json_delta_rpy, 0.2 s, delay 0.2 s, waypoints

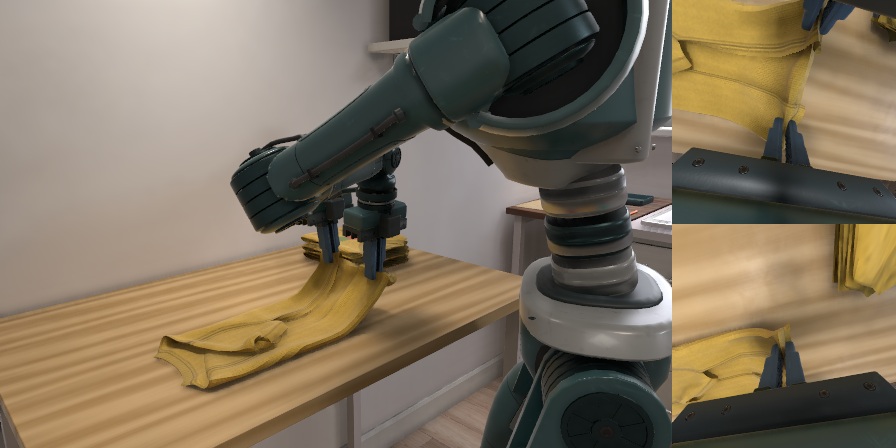R 406 -197 886, -12 -1 -99, -46 -88 7, 6. L 299 -134 885, 7 -8 -99, -46 -89 4, 6. Base. Camera 23 717 1186, 37 -90 -23, -93 -37 -2

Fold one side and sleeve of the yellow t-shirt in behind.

{"right": {"position": {"x": 10.8, "y": 21.5, "z": 28.7}, "rotation": {"roll": -1.1, "pitch": 0.3, "yaw": 0.5}, "grip": 0.05}, "left": {"position": {"x": 10.2, "y": 21.4, "z": 28.8}, "rotation": {"roll": -1.8, "pitch": 0.9, "yaw": 0.5}, "grip": 0.05}, "base": {"forward": 0.1, "left": 0.1, "turn_left": 0.0}}
